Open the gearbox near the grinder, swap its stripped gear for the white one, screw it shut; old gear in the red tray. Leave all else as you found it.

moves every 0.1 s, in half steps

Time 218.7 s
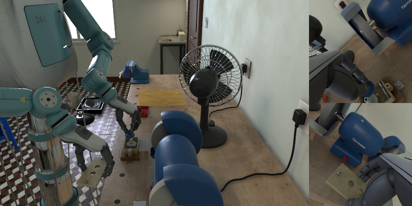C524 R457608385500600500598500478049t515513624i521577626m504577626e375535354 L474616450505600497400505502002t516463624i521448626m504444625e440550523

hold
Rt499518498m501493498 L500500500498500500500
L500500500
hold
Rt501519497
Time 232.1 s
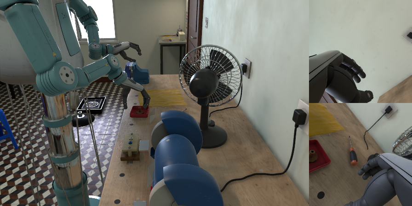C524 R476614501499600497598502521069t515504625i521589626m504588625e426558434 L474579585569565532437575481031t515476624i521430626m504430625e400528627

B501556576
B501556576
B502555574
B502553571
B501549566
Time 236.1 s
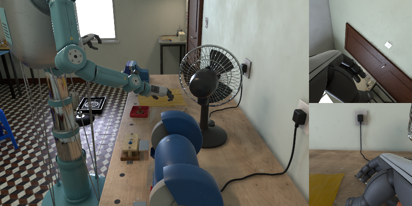C524 R509620535523570567597492476047t515516625i521579626m505578625e419555477 L404579673543565563456575452031t515476624i521430626m504430625e324528670

R514498430518532496500
R509500433516534497500
R505502436516534497500
R500504439516532499500
R497506445516532499500
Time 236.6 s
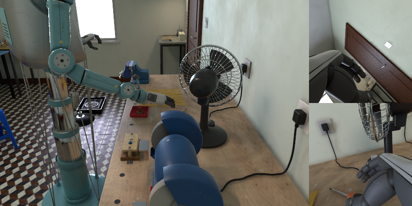C524 R511620517545559567585496447047t515516625i521579626m505578625e408558484 L404579673543565563456575452031t515476624i521430626m504430625e324528670

R498514462512526500500
R505524483506516501500
R510532500502508502500
R510532510
R508520509
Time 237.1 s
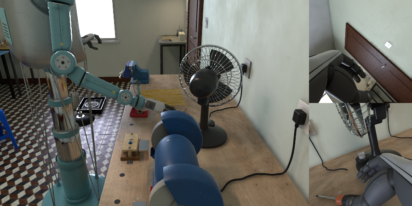C524 R513625512554555564577500436047t515516625i521579626m505578625e409561493 L404579673543565563456575452031t515476624i521430626m504430625e324528670

hold
hold
R500500500
R500502502t500503500i500497500m500497500
R504512511t500505500i500494500m500495500
R508522519m500495500
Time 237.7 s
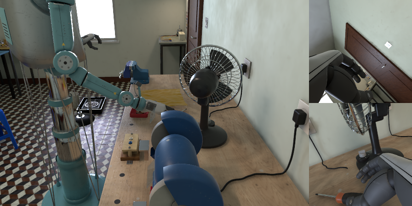C524 R514628514554555564577500436043t515518625i521576626m505576625e411562495 L404579673543565563456575452031t515476624i521430626m504430625e324528670

R512526520500498500500t500502500i500498500m500499500
R512526518t500507499i499496499m500497499
R511526516t500501500i500498500m500499500
R509526513t500507499i500494499m500497499
R506524507t500498500i500501500m499500500e529500525
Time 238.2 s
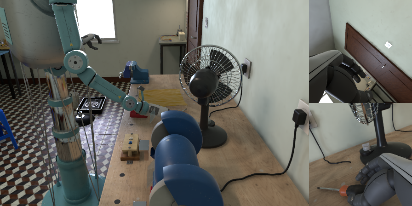C524 R516635519553555565577500436033t515523624i521571625m505572625e419562501 L404579673543565563456575452031t515476624i521430626m504430625e324528670

R503522504500500500500e527500521
R500514502
hold
Rm500501501
hold
Rt500502500i500498500m500499501
Rt500504500i500496500m499497501
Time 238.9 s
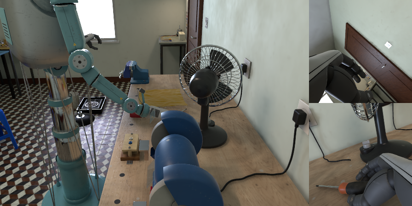C524 R517637519554554565577499436033t515522624i521571625m505570625e423562504 L404579673543565563456575452031t515476624i521430626m504430625e324528670

Rt500504500
Rt500504500i500496500m499496500
Rt500504500i500496500m500496500
Ri500496500m500495500
Rt500499500i500501500
Rt500501500i500499500m499500500
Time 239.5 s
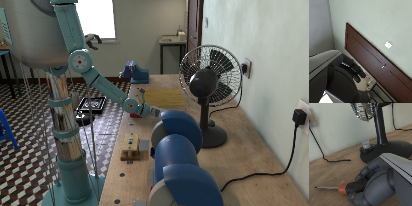C524 R517637519554554564577499436026t515525624i521567625m505567625e423562504 L404579673543565563456575452031t515476624i521430626m504430625e324528670

Rt500508498i500495499m499499499
Rt501517496i500490498m499496499
R498504500t501520494i500488496m500494498
R498492500i499488496m500493498
R498476500i499487496m500492498
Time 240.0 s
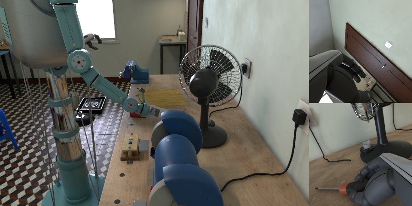C524 R517637519553555564577500436022t515529624i522565625m504568625e422563503 L404579673543565563456575452031t515476624i521430626m504430625e324528670

R498460500t502515496i499489497m500493498
R498452500t502512497i500491498m500495499
R500452500t502514496i500490497m500495498
R500456500t502517495i499489496m500494498
R500472500t502519494i499488496m500493498
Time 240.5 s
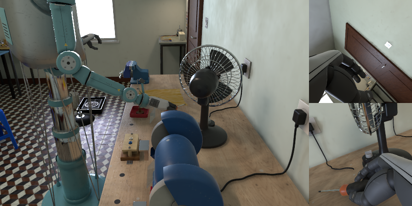C524 R517625519553555564577500436022t515528624i521565625m504567625e412562497 L404579673543565563456575452031t515476624i521430626m504430625e324528670

R500490500
hold
hold
R503482504500496500500
R506464507498492500500
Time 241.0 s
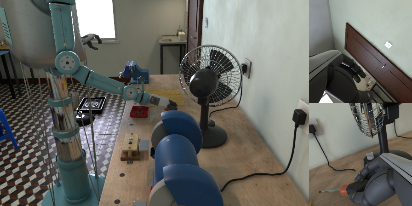C524 R517623519552555565578500437022t515528624i521565625m504567625e411562495 L404579673543565563456575452031t515476624i521430626m504430625e324528670

R509462516496482503500
R510470529495472505500
R504478532492468510500
R494484530488468513500
R485486526487468515500
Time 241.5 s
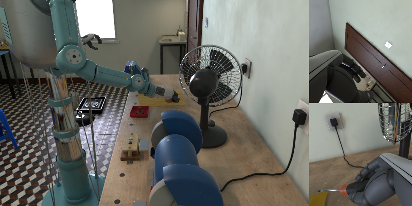C524 R517616527529564571591503460022t515528624i521565625m504567625e421555477 L404579673543565563456575452031t515476624i521430626m504430625e324528670

R480488522487470517500
R477490515485472517500
R473488508481472518500
R473484499479474519500
R472480493477476517500
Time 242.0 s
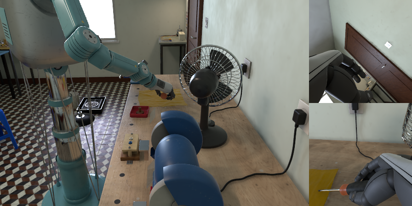C524 R509613529500578562597514482022t515528624i521565625m504567625e438538461 L404579673543565563456575452031t515476624i521430626m504430625e324528670

R475476487475478515500e569418470
R476470480473480516500
R478462472470484514500
R481454465467488511500
R484446460467492507500
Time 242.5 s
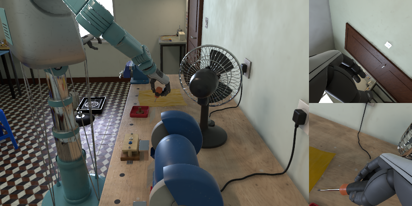C524 R502606522483590540597522491022t515528624i521565625m504567625e453516455 L404579673543565563456575452031t515476624i521430626m504430625e324529670

R485440458466494503500
R487438454463498499500
R485440448463502497500
R483446444464506493500
R477452439465508491500
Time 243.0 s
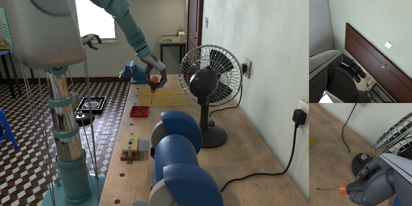C524 R497589506485599505597515483022t515528624i521565625m504567625e460494454 L404579673543565563456575452031t515476624i521430626m504430625e324529670

R468460433468510492500
R463468428466512493500
R456476423466512495500
R449482419467512497500
R446486417469510498500
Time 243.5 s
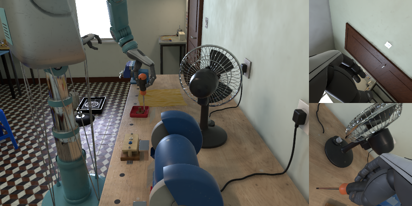C524 R487583486490597478595504470022t515528624i521565625m504567625e463479457 L404579673543565563456575452031t515476624i521430626m504430625e324529670

R447488419471510500500
R450490426473510499500
R457496439476508501500
R474514464
R489530486494502501500
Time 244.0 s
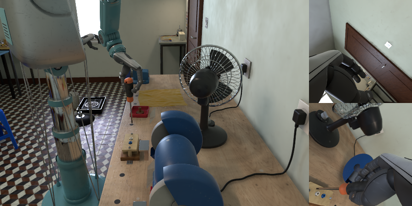C524 R475583468488590459593496464022t515528624i521565625m504567625e463478457 L404579673543565563456575452031t515476624i521430626m504430625e324529670

R497522496
hold
R500500502
hold
R500500502498496500500
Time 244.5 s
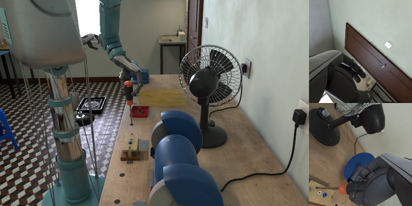C524 R475585468487590458593496463022t515528624i521565625m504567625e462482456 L404579673543565563456575452031t515476624i521430626m504430625e324529670

R501502506495476503500
R500504512493452504500
R496506509494430501500
R490506502498416500500
R485506497500410500500
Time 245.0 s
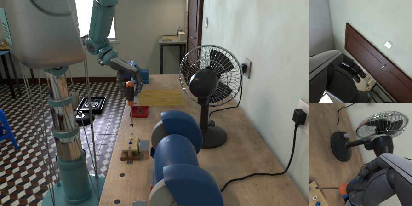C524 R475586469512588454598497520022t515528624i521565625m504567625e463481457 L404579673543565563456575452031t515476624i521430626m504430625e324529670

R487506495500408500500
R489506494500406500500e513490516
R491508494500406500500e513496514
R490508492500408500500e510502510
R492506489500408502500
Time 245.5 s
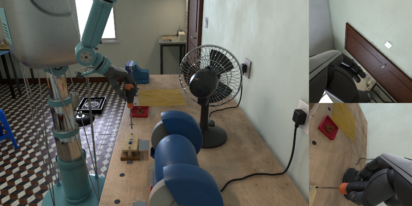C524 R473588468542587475556497583022t515528624i521565625m504567625e466479460 L404579673543565563456575452031t515476624i521430626m504430625e324529670

R494506489500406502500
R496506489500408500500e494506493
R498504488500412500500
R500502490500418500500
R499500494500432502500e495502495
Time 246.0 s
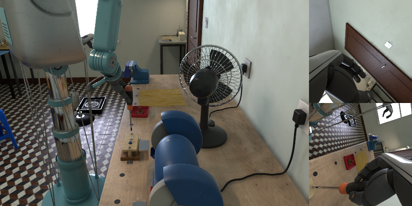C524 R472590466545588517470497595022t515528624i521565625m504567625e466481460 L404579673543565563456575452031t515476624i521430626m504430625e324528670

R499500496500452502500
R500504498500474500500t500518494m501493497
R500508500
hold
hold
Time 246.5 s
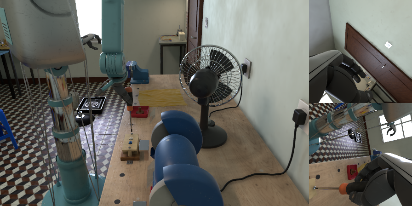C524 R472591466541588524454497589022t515528624i521565625m504567625e465482458 L404579673543565563456575452031t515476624i521430626m504430625e324528670

hold
R500504498
R500510498502500502500
R500514498
R500514500502502500500
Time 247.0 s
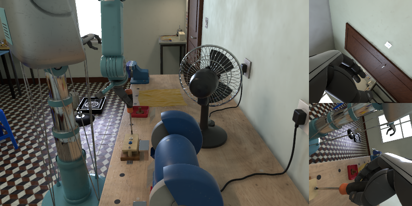C524 R472593465541588525454496589022t515528624i521565625m504567625e464484457 L404579673543565563456575452031t515476624i521430626m504430625e324528670

R500510502500508500500
R498504502500518500500
R499504504500540500500t503519495
R500504508500560500500
R500502510500580500500
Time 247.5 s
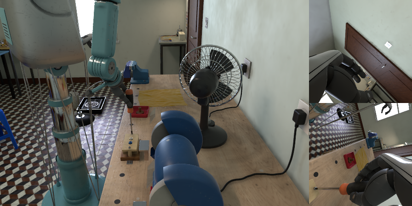C524 R472593467547587510488495599022t513528624i521564625m504567625e463484456 L404579673543565563456575452031t515476624i521430626m504430625e324529670

R500502512500598500500
R502504512498606500500
R502504510498600500500
R499504504500562502500
R498504498500522502500t505519494
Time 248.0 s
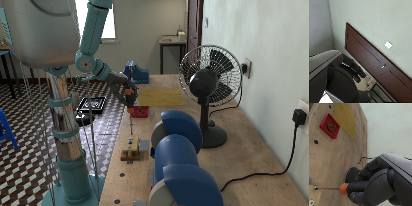C524 R473593468541588475558495581022t514528624i521564625m504567625e461484455 L403579673543565563456575452031t515476624i521430626m504430625e324529670

hold
hold
hold
R502504502500516500500
R505504503500536500500
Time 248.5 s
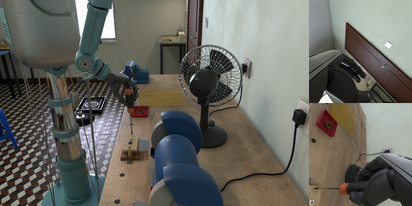C524 R473593468540588473562495578022t515528624i521564625m504567625e461484455 L404579673543565563456575452031t515476624i521430626m504430625e324529670

R507504505500560500500
R509504504500580500500
R509504504500590500500
R509504504500594502500
R511504502500594502500
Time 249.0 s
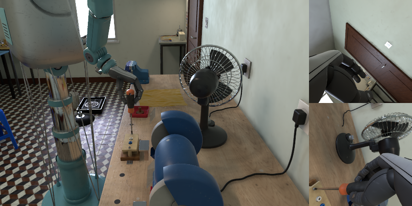C524 R475593468509588453599495510022t514528624i521564625m504567625e459489453 L403579673543565563456575452031t515476624i521430626m504430625e324529670

R510504498500592500500
R509504496500592500500
R507504496500592502500
R507504494500592502500
R507504493500592500500
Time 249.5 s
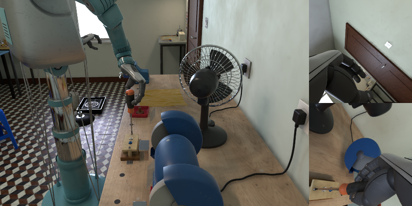C524 R476593467470588462573495432022t514528624i521564625m504567625e458500453 L404579673543565563456575452031t515476624i521430626m504430625e324528670

R505504493500582500500
R503504493500568500500
R501504496500540500500
hold
Rt505519494
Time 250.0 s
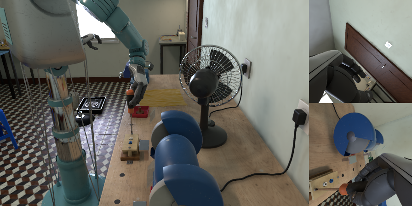C524 R476593467458588477541495409022t515528624i521564625m504567625e458505454 L404579673543565563456575452031t515476624i521430626m504430625e324528670

hold
R498502498
R498492498
R498480498500496502500
R498478502500478500500
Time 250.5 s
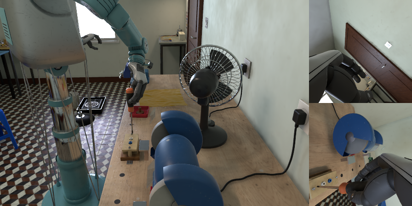C524 R476591467459588476543496410022t518528624i521565625m504566625e458502454 L404579673543565563456575452031t515476624i521430626m504430625e324529670

R495484507500452500500
R491492508498422500500
R491496508498400500500
R487498509500390500500
R487500505500388500500t500519494i499487496m500495498
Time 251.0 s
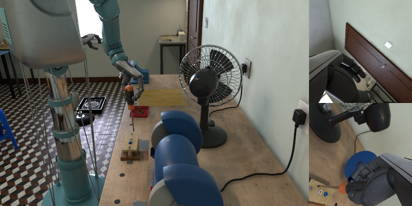C524 R475589468490587452596495471022t518528624i521565625m504566625e459492453 L404579673543565563456575452031t515476624i521430626m504430625e324529670

R486500503500388500500
R486500501500388500500e522452518
R485500497500388502500e520458520
R487500495500388502500e516470517
R490498490502388500500e513482516
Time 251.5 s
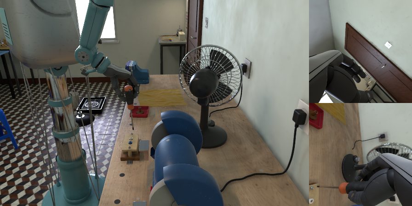C524 R473589468536587467573496569022t517528624i521565625m504566625e463482456 L404579673543565563456575452031t515476624i521430626m504430625e324529670

R491500487500388500500t499519494
R495500485500388500500
R499500484500390500500
R501500484500398500500
R502500487498412502500
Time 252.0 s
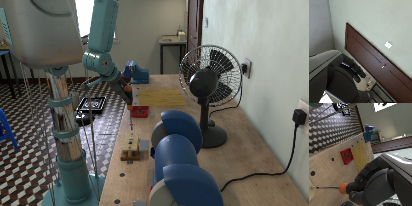C524 R472590466548587509490495599022t516528624i521565625m504567625e465481459 L404579673543565563456575452031t515476624i521430626m504430625e324529671

R502500491498432502500
R503500495500452500500
R502504498500476500500
R500506500500492500500
R500504500
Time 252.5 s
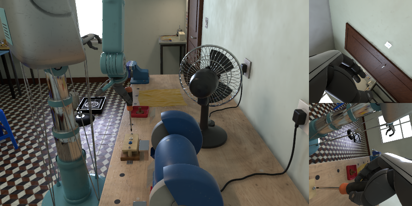C524 R472591465541588525454496588022t516528624i521565625m504567625e465483459 L404579673543565563456575452031t515476624i521430626m504430625e324529671

R500502500
hold
hold
R500504502
R500508502498500500500
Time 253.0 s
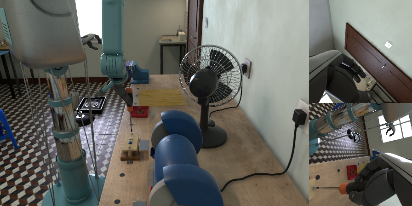C524 R472592466541588525454496589022t516528624i521565625m504567625e465483458 L404579673543565563456575452031t515476624i521430626m504430625e324529671

R500512502
R500514500500502500500
R500510500500508500500
R498504502500518502500
R499504506500538502500
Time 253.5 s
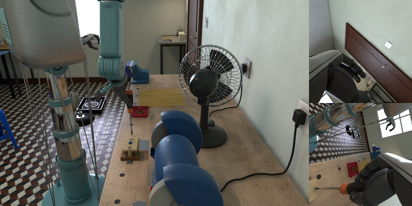C524 R472594466542588521463496593022t514529624i521565625m504567625e464485457 L403579673543565563456575452031t515476624i521430626m504430625e324529670

R500504508500560500500
R498504509500582500500
R498504511500596500500
R500504510498600500500t503518495i499488496m501492498
R504502509498602500500
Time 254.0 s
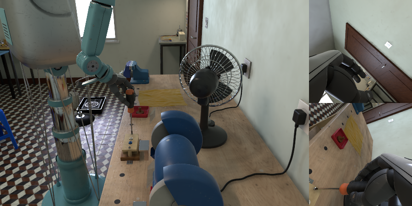C524 R473594468545588484541496591022t514529624i521565625m504567625e463483456 L403579673543565563456575452031t515476624i521430626m504430625e324529670

R506502509500602500500
R507504507500602500500
R509504506500602500500
R509504504500602502500
R509504502500602502500t505519494m500493498
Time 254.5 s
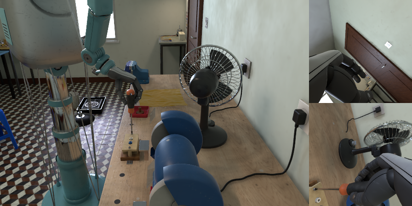C524 R475594468518588456595495530022t513528624i520564625m505567625e460488453 L403579673543565563456575452031t515476624i521430626m504430625e324529670

R508504500500602502500
R510504498500602500500
R509504496500602500500
R509504494500602502500
R509504492500600500500
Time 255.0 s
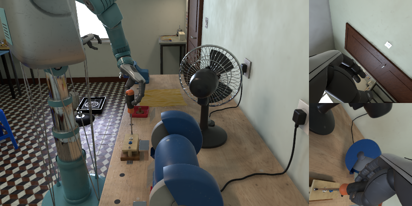C524 R476594468471588463574496433022t514528624i520564625m504567625e458499453 L404579673543565563456575452031t515476624i521430626m504430625e324529671

R505504493500588500500
R503502495502570500500
R501490496500540500500
R498480498500510500500
R498478502500480500500
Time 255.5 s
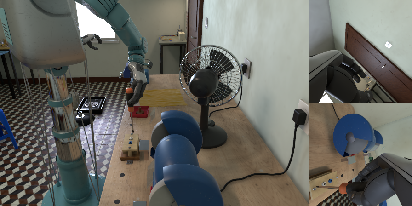C524 R476591467460588477543496410022t517528624i520565625m505566625e458502454 L404579673542565563456575452031t515476624i521430626m504430625e324529671

R497484507500452500500
R493492507498422500500
R489496506500400500500
R487498507500390500500
R487500507500388500500
